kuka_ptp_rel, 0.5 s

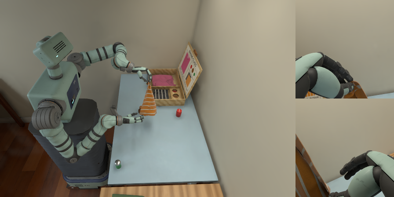R joints 11 9 -22 130 1 -61 108, 489 -80 223, 63 70 -33, 77 -61 18, 38, tips 13 14 105, 18 64 106, 3 64 106. L joints 92 49 -57 117 66 -96 142, 543 10 421, 46 -52 -72, -89 -31 -34, 0, tips 13 -36 103, 18 -47 104, 3 -46 103. Torso joints 258. Base. Camera 512 -771 1042, 3 72 -70, 100 -2 2

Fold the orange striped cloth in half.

R: PTP_REL {A1 0.85, A2 -0.52, A3 -1.06, A4 -1.43, A5 -2.42, A6 -0.10, A7 1.86}
R: GRIP(37.7)
L: PTP_REL {A1 0.00, A2 0.10, A3 0.06, A4 0.02, A5 0.06, A6 0.04, A7 -0.07}
